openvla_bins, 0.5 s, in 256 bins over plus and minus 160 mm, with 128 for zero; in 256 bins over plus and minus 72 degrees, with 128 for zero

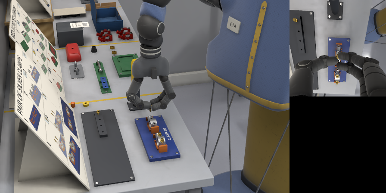R 19 34 1436, 1 87 49, 98 -11 17, 0, tips 0 -11 158, 15 9 160, -15 8 159. Base. Camera 813, -2 -87 -49

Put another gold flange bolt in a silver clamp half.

130 132 130 128 128 128 0 128 128 128 128 128 128 128 128 128 128 128 128
